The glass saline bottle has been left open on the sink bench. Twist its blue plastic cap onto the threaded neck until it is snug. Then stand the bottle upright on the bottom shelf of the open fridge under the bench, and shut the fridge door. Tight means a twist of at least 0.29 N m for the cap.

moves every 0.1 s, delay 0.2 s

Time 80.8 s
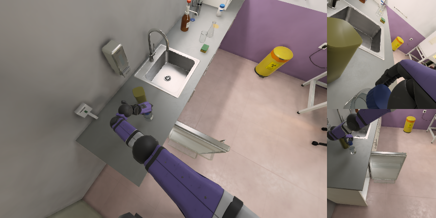C568 R469697329500600500578500562040t503518621i526570623m508576623r492528565l483531557e484611257

R501500495t503494500i500506500m500506500r500500501l500500502
R501500494501498500500t507489501i500516500m499513500r500500503l499501505
R501501496503494499500t508490501i499520499m499513499r499502506l500500506
R500501498504489498500t507495501i498513499m499507499r499502506l500500509
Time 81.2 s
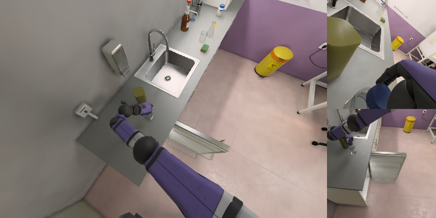C568 R469697328500600500578500562048t504514620i526574623m508579623r492528566l483531557e484611256

R500502499506484497500t505499501i498503500m499501500r500501505l500500505
R500502498507482496500m499498500r500501503l499501504
R500502497508481496500t502501500r500501503l500501502
R499501499508481496500i500499500r500501503l500501502
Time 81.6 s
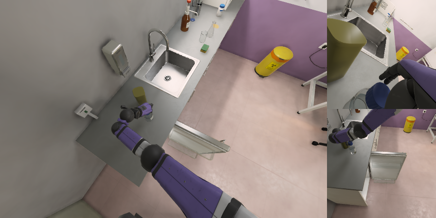C568 R469697327502600507566493575070t514505622i524591623m507590623r491530574l482531566e490621250

R501502499508482496500l500501502
R500502499507482497500r500500502l500500504
R500502498507481497500
R501502498508481497500l500500501
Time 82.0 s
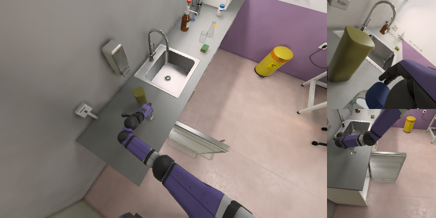C568 R469697327505598518543481588068t515506622i524589623m506589623r491531577l482533568e500632240

R500502498508481497500l500500501
R501502499507483497500
R500502499506486497500
R500501499504490498500
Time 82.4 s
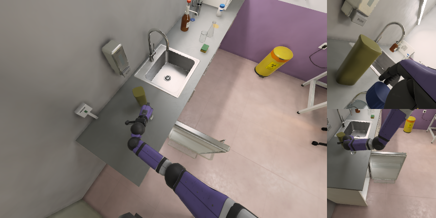C568 R469698326503596529517471594068t515506622i524589623m506589623r491531579l482532570e513640231

R500501500502494500500
R501500501501498500500
R500501500
hold
